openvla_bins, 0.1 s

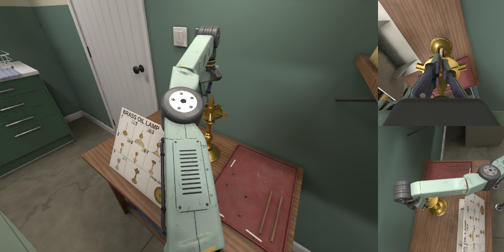R 73 -120 698, 0 81 59, 88 -29 39, 5. Base. Camera 614, 0 -81 -59

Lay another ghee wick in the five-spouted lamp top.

129 132 131 128 128 128 0 128 128 128
